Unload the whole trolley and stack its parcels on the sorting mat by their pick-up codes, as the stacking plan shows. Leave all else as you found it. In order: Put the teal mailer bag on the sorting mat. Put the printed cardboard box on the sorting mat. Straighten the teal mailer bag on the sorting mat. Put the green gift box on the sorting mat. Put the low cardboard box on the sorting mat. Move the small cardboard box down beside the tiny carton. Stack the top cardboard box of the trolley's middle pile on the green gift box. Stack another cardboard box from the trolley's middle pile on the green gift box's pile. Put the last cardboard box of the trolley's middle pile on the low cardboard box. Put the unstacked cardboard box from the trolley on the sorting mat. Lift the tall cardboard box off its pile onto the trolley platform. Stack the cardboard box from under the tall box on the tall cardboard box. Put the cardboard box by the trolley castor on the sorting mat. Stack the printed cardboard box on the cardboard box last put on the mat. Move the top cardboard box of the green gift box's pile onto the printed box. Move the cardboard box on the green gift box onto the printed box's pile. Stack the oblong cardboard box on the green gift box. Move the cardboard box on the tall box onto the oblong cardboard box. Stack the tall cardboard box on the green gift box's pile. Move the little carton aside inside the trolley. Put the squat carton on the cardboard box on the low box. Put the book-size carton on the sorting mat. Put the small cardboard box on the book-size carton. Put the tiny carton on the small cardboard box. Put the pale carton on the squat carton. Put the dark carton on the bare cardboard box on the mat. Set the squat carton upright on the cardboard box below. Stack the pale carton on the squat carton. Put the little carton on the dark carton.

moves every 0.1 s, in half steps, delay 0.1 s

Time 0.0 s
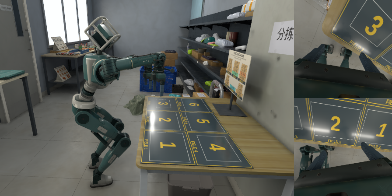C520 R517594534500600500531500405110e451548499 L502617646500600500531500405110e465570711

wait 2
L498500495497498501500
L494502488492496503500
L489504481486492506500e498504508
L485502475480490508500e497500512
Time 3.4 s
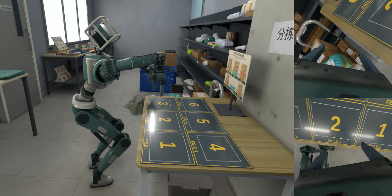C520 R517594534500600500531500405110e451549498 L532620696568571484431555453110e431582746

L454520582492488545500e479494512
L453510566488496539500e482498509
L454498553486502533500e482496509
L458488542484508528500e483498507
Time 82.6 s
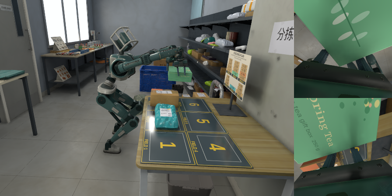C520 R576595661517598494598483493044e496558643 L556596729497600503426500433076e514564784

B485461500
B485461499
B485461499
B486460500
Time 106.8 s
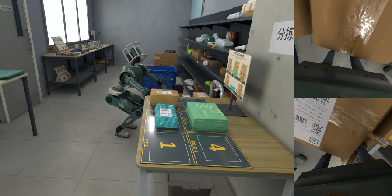C520 R554755731498600495569498428076e500653712 L576755798517598505402518498045e548664858

hold
R499498524504494502493 L490492475
R500488527 L490482475
R503468530 L491460478
R506446538505494498493 L498438481496504500500
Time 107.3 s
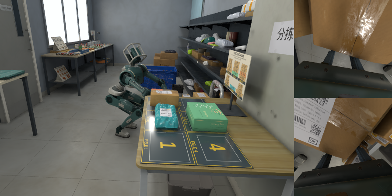C520 R553753731496600495569499428072e500652711 L575752799517598506401517498045e549663860

R505426545505496498500 L500422487
R505414549504496500500 L502410492496506500500
R507404554504496497500e507444490 L504402497496506500500e524444534
R504402557504498497493 L504400502496506500500e521442535
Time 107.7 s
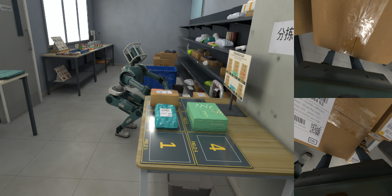C520 R554737736497600496567499426071e499642706 L577736803517598505401517501044e554654868

R504402557503498499504 L503400504496506500500e516444536
R504402555503498499500 L503400504496506500500
R504404555504498497500 L505402504496506500500
R504402555504498497500 L505400504496506500500
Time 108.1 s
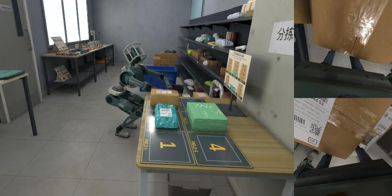C520 R553717743496600496564500423071e499632704 L580716809517598504402517506044e556643878

R508404553 L505400504496506498500
R508402553504496497500e510448511 L504398506496506498500
R503404555504498497500 L503402508496506500500e500452522
R503398555501498498500 L503402508496506500500e499448520
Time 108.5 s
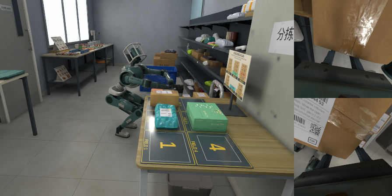C520 R553699750496600497561500421071e500622705 L582697814517598503402517509044e556633885

R503400553501498498500 L503402508496506498500
R502404552502498496500 L503402508496506498500
R503402550502498496500 L503400508496506498500
R504402551502498496500 L503402508496506500500
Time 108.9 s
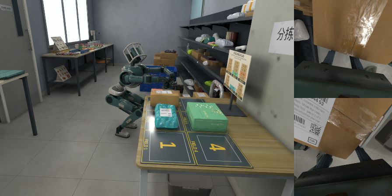C520 R553681756496600497558500419070e500616707 L584680819518598502402517513044e555626890

R504400551501498498500 L502402510497506501500
R503400550501498498500e509448531 L502402510498506499500
R503404550502498496500e509446536 L502402510496506498500
R504404551502498496500 L502404510496506498500
